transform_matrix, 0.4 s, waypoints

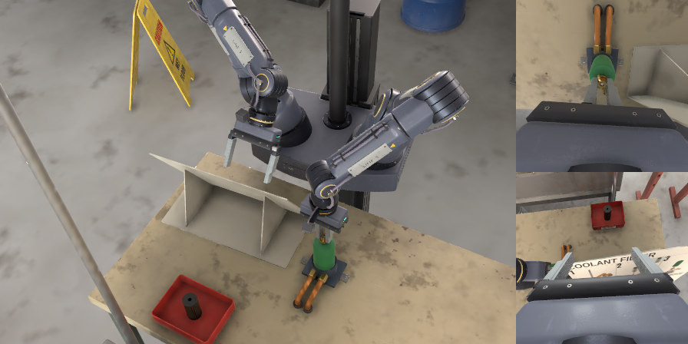R 403 -95 1144, 61 -9 -79, -14 -99 0, 109. L 420 112 983, 0 0 -100, -18 -98 0, 15. Base. Camera 1262 407 2247, -58 -32 -75, -39 92 -9
right matrix: 0.784 -0.136 0.606 0.403 -0.106 -0.991 -0.085 -0.095 0.612 0.003 -0.791 1.144; gripper: 0.109
left matrix: 0.983 -0.184 -0.004 0.420 -0.184 -0.983 0.004 0.112 -0.005 -0.003 -1.000 0.983; gripper: 0.015
base: 0.000 0.000 0.000

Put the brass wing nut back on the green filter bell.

right matrix: 0.784 -0.136 0.606 0.404 -0.106 -0.991 -0.085 -0.096 0.612 0.002 -0.791 1.144
left matrix: 0.983 -0.185 0.001 0.422 -0.185 -0.983 0.002 0.111 0.001 -0.002 -1.000 0.980; gripper: 0.052
